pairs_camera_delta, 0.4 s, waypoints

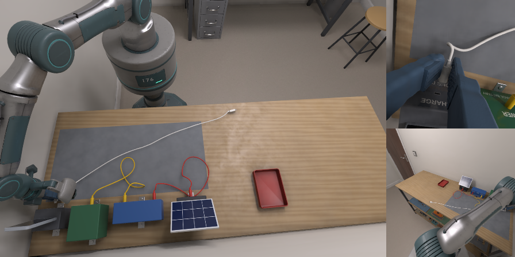R -507 251 757, 4 43 90, 100 -10 1, 11. Base. Camera 852, 4 -40 -91

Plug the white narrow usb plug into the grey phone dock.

position x=+0 y=+7 z=-3 rotation rx=+0.2 ry=-0.2 rz=+0.6 grip=-11 | base forward=+0 left=+0 turn_left=+0.0
